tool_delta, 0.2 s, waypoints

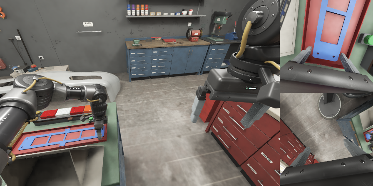R 195 219 193, 0 100 0, -99 0 12, 110. L -248 627 461, -14 99 -3, -19 0 98, 94. Base. Camera 645, 0 59 81, 100 0 0

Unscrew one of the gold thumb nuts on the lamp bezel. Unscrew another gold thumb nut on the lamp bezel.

R500500500 L502499489 B500500500
